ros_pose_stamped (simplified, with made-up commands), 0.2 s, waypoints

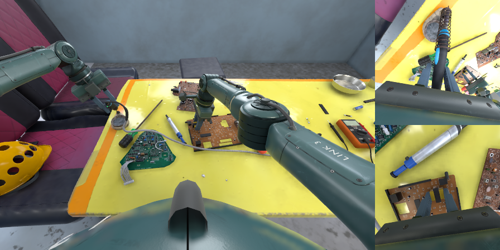R 604 -41 618, -4 18 -98, 98 18 -1, 30. L 577 282 746, -3 -38 -92, 56 -77 30, 30. Base. Head 0 48. Camera 108 0 1163, 67 0 -74, 0 -100 0
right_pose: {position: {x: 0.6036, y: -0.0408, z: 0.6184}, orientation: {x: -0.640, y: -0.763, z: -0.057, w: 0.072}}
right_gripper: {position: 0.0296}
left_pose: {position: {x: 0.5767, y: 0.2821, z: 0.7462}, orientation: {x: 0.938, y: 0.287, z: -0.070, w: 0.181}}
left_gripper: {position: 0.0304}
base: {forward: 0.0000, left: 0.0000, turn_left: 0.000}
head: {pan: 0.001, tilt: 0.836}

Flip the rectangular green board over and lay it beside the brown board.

right_pose: {position: {x: 0.6037, y: -0.0408, z: 0.6184}, orientation: {x: -0.640, y: -0.763, z: -0.056, w: 0.071}}
right_gripper: {position: 0.0001}
left_pose: {position: {x: 0.5769, y: 0.2821, z: 0.7455}, orientation: {x: 0.938, y: 0.284, z: -0.068, w: 0.184}}
left_gripper: {position: 0.0464}
base: {forward: -0.0001, left: 0.0000, turn_left: 0.000}
